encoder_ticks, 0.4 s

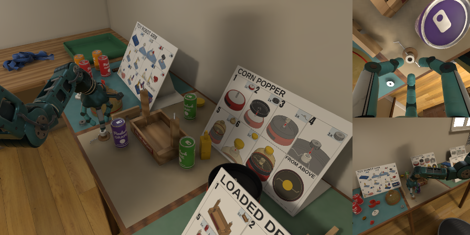R joints -61 24 71 -22 -61 -144, 349 418 857, 0 0 -100, -86 -50 0, 36, tips 0 -26 153, 23 13 153, -23 13 152. Torso joints 764. Base. Camera 275 -392 1455, 34 72 -60, 90 -44 -1
1349,2323,2851,1795,1354,412,36,0,-26,153,23,13,153,-23,13,152,764,0,0,2048

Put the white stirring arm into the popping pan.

1342,2349,2730,1737,1415,521,36,0,-26,153,22,13,153,-23,13,152,764,0,0,2048
